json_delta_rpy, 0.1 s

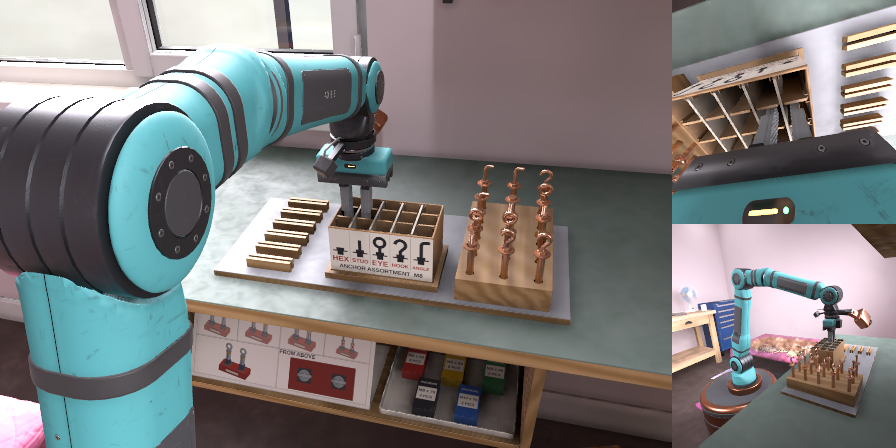R 738 -64 98, 0 0 -100, 9 100 0, 18. Base. Camera -90 -241 613, 82 21 -53, 21 -98 -6

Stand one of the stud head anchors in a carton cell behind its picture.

{"arm": {"position": {"x": -0.1, "y": 0.6, "z": 1.3}}}
